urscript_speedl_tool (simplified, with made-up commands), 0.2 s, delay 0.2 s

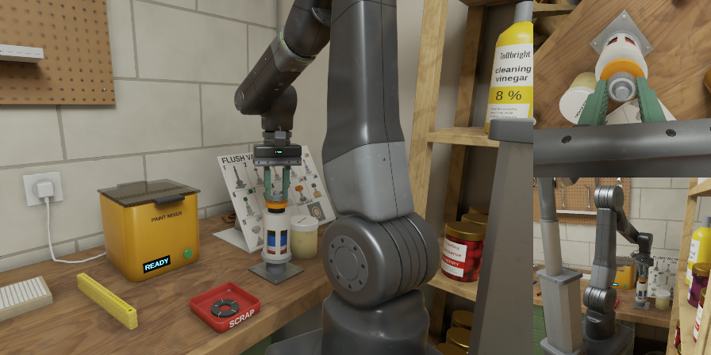R 24 211 777, 0 100 0, -99 0 -14, 31. Base. Camera 417, 0 21 98, 100 0 0

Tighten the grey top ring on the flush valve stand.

speedl(in_tool([-0.001, -0.001, 0.002, 0.00, 0.00, 2.26]), a=5)
rq_move(205)
set_base([0.000, 0.000, 0.00])
